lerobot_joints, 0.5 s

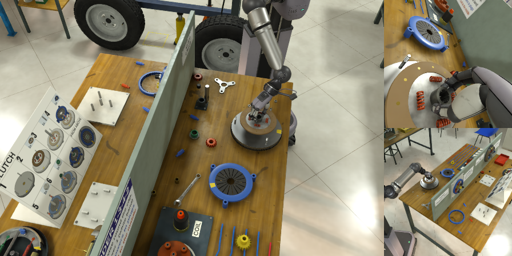R joints 121 36 20 85 80 58 -55, 560 -362 108, 7 -3 -100, 26 -96 5, 25, tips 13 20 104, 20 58 105, 5 57 105, -9 36 47. Torso joints 794. Base. Camera 1416 -905 1244, -60 18 -78, 29 96 0
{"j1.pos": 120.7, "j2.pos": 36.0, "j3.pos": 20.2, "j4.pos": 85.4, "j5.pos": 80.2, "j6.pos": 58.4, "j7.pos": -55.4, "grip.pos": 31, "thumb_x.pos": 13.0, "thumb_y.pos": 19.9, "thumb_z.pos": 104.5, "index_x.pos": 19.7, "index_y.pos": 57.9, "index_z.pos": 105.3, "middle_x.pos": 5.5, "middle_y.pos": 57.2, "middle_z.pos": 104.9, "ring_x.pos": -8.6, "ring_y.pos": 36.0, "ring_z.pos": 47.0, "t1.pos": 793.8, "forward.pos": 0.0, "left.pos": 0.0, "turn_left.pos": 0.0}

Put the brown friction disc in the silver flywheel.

{"j1.pos": 115.5, "j2.pos": 34.8, "j3.pos": 20.2, "j4.pos": 83.4, "j5.pos": 78.0, "j6.pos": 55.8, "j7.pos": -51.6, "grip.pos": 13, "thumb_x.pos": 14.6, "thumb_y.pos": 40.2, "thumb_z.pos": 98.3, "index_x.pos": 18.7, "index_y.pos": 47.6, "index_z.pos": 102.7, "middle_x.pos": 4.9, "middle_y.pos": 48.0, "middle_z.pos": 101.7, "ring_x.pos": -8.5, "ring_y.pos": 35.7, "ring_z.pos": 47.3, "t1.pos": 794.2, "forward.pos": 0.0, "left.pos": 0.1, "turn_left.pos": 0.0}
